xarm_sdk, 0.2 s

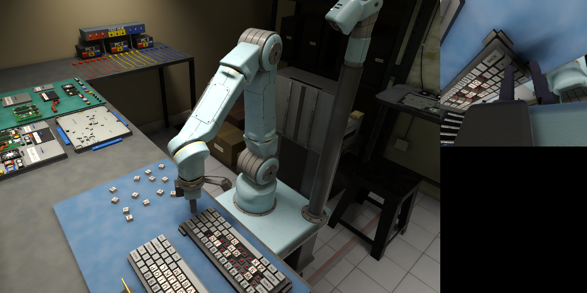R 371 59 920, -1 0 -100, -46 -89 0, 24. Camera 672 555 1508, -52 -65 -56, -78 62 1
arm.set_servo_cartesian([371.2, 58.9, 919.8, 179.9, 0.6, -27.2])
arm.set_gripper_position(283)

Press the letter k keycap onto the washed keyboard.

arm.set_servo_cartesian([370.3, 5.4, 914.6, 179.9, 0.1, -33.2])
